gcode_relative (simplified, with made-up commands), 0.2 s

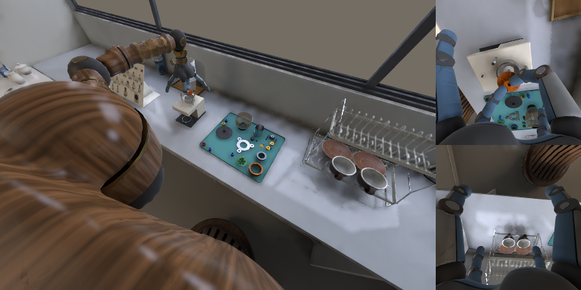R 365 -469 1303, 0 0 -100, 61 79 0, 195, tips 0 -110 179, 109 0 179, 0 109 179, -109 0 179. L 649 668 1086, 0 0 -100, 81 58 0, 15, tips 0 17 163, 131 0 168, 1 -18 163, -131 0 168. Base. Camera 94 42 1652, 47 33 -82, 57 -82 0

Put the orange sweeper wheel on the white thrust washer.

T2 G91 G1 X0.5 Y-0.3 Z-4.4 A0.0 B0.0 C0.0 S0.3
